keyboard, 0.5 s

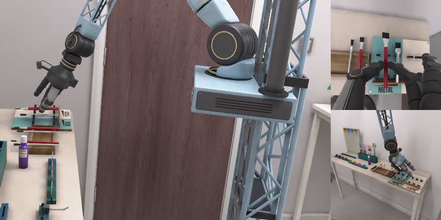R -411 522 1699, -45 89 -2, -22 -9 97, 5, tips 0 -15 175, 30 102 174, 0 13 178, -30 102 174. Camera 1310, 3 28 96, 99 -11 0

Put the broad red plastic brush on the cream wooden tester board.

> a27 f1 w112 x5
